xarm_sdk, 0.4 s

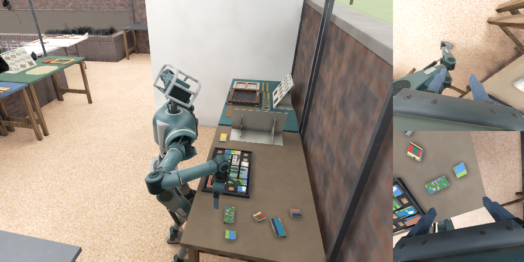R 198 -476 1044, -1 1 -100, -50 -87 0, 110. L 181 402 896, 0 -25 -97, 100 0 0, 54. Base. Camera -54 -1416 1983, 13 86 -50, 99 -16 -1
right.set_servo_cartesian([197.7, -476.0, 1043.8, -179.9, 0.8, -30.0])
right.set_gripper_position(850)
left.set_servo_cartesian([181.3, 401.8, 896.3, 179.8, 14.4, 90.1])
left.set_gripper_position(416)
base.move(0.0, 0.0, 0.0)

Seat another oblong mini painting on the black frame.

right.set_servo_cartesian([197.5, -476.0, 1043.9, -179.8, 0.7, -30.0])
left.set_servo_cartesian([181.2, 401.8, 896.3, 179.8, 14.3, 90.1])
base.move(7.7, -9.8, 4.9)
